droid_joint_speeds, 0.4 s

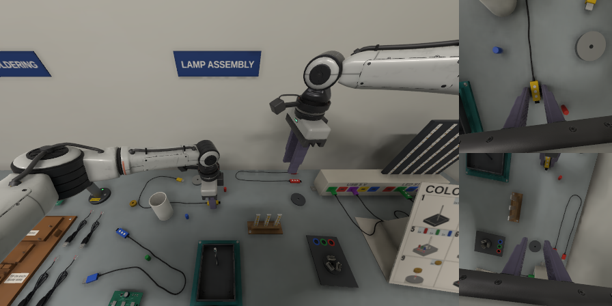R joints 117 36 -114 94 111 -82 140, 484 -186 226, 0 0 -100, 100 4 0, 36. L joints 79 18 -99 81 81 -76 -23, 484 65 12, 0 0 -100, 100 4 0, 27. Torso joints 384. Base. Head 0 41. Camera 154 0 561, 75 0 -66, 0 -100 0

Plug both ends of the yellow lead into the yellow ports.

[0.00, 0.00, 0.00, 0.00, 0.00, 0.00, 0.00, 0.72, 0.05, 0.03, 0.03, 0.04, 0.03, -0.05, -0.02, 0.78, 0.000, 0.000, 0.000, 0.000, 0.00, 0.00]
